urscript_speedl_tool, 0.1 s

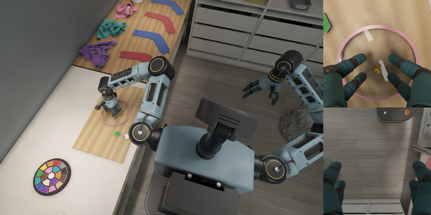R 466 700 474, 0 100 0, -96 0 28, 112, tips 19 -66 131, 19 66 131, -19 66 131, -19 -66 131. L -272 948 530, -7 99 -8, -78 0 63, 35, tips 19 26 131, 19 -26 131, -19 -26 131, -19 26 131. Base. Camera 1791, 2 86 50, 100 -2 0

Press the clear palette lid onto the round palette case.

speedl(in_tool([0.000, 0.000, 0.000, 0.00, 0.00, 0.00]), a=5) # right
rq_move(0) # right
set_thumb([0.000, 0.000, 0.000]) # right
set_index([0.000, 0.000, 0.000]) # right
set_middle([0.000, 0.000, 0.000]) # right
set_ring([0.000, 0.000, 0.000]) # right
speedl(in_tool([-0.008, 0.005, 0.049, 0.00, 0.00, 0.00]), a=5) # left
rq_move(227) # left
set_thumb([0.000, -0.011, 0.000]) # left
set_index([0.000, 0.000, 0.000]) # left
set_middle([0.000, 0.009, 0.000]) # left
set_ring([0.000, -0.009, 0.000]) # left
set_base([0.000, 0.000, 0.00])
